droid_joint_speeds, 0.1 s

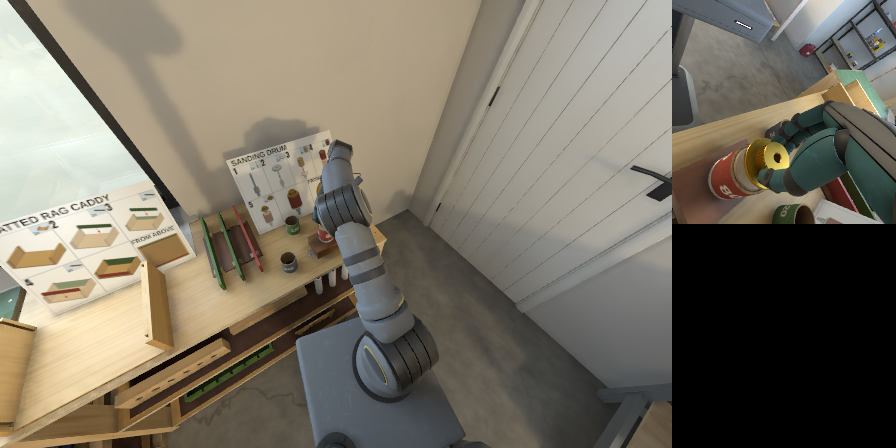R joints -12 52 -35 64 -132 -103 32, 500 13 160, 0 0 -100, -59 81 0, 25, tips 13 19 104, 20 57 105, 5 56 105. Torso joints 539. Base. Camera 13 134 726, 61 -20 -77, -32 -95 0

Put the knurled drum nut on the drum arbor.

[0.00, 0.03, 0.01, 0.02, 0.01, 0.04, -0.03, 0.87, 0.000, 0.000, 0.000, 0.000, 0.000, 0.000, 0.000, 0.000, 0.000, 0.000, 0.000, 0.000, 0.00]
